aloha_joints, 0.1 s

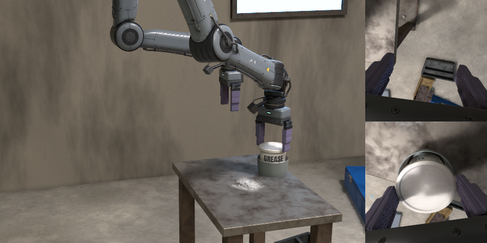R joints 18 -3 -35 54 -23 -69 26, 436 -21 96, 0 0 -100, -50 87 0, 89. L joints -7 0 3 94 -8 -87 5, 389 255 164, 0 0 -100, 0 100 0, 94. Torso joints 567. Camera -314 -1712 678, 25 93 -27, 96 -26 -1
[-0.121, 0.002, 0.048, 1.634, -0.138, -1.513, 0.090, 1.00, 0.322, -0.051, -0.605, 0.942, -0.405, -1.206, 0.449, 0.94, 0.567]

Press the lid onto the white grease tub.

[-0.123, 0.002, 0.048, 1.637, -0.138, -1.514, 0.090, 1.00, 0.318, -0.049, -0.605, 0.943, -0.402, -1.205, 0.452, 1.00, 0.567]
